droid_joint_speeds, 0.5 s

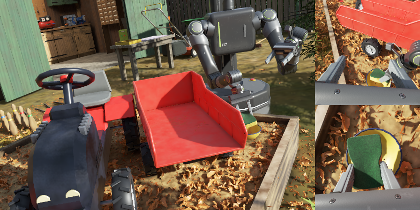R joints 23 -11 88 -4 -90 -167, 576 -97 121, 32 14 -94, -7 -98 -17, 45. L joints 36 6 104 52 -87 151, 607 49 384, 44 -77 -47, -87 -50 0, 80. Torso joints 196. Camera 1892 -541 687, -95 0 -32, 5 99 -15

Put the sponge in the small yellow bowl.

[-0.02, -0.01, -0.01, 0.01, 0.01, -0.01, 0.60, 0.00, 0.00, 0.00, 0.00, 0.00, 0.00, 0.27, 0.000]
